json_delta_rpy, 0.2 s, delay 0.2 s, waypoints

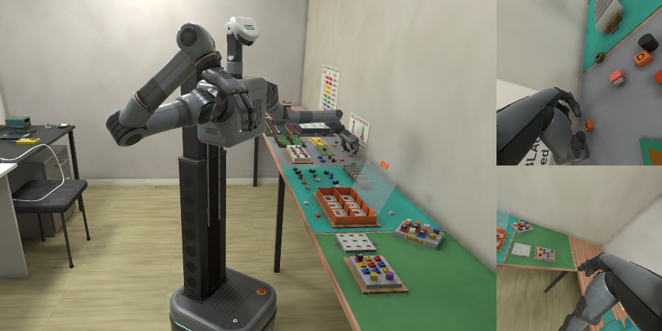R 352 -458 434, 0 0 -100, 100 0 0, 96, tips 17 -13 122, 29 106 123, 6 107 125, -18 107 121. L 330 790 23, 19 36 -91, -95 32 -8, 14, tips 17 -25 108, 26 -68 109, 6 -44 74, -13 -40 66. Base. Camera 868 -1219 644, -49 80 -34, 85 53 2

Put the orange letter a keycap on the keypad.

{"right": {"position": {"x": 0.8, "y": -0.1, "z": 0.3}}, "left": {"position": {"x": 1.1, "y": -1.7, "z": -16.0}, "grip": 0.14, "thumb": {"thumb_x": 0.1, "thumb_y": 0.2, "thumb_z": 0.0}, "index": {"index_x": -0.4, "index_y": -0.1, "index_z": 0.0}, "middle": {"middle_x": 0.0, "middle_y": -0.1, "middle_z": 0.0}, "ring": {"ring_x": -0.1, "ring_y": 0.0, "ring_z": 0.1}}, "base": {"forward": -0.2, "left": 0.0, "turn_left": 0.0}}
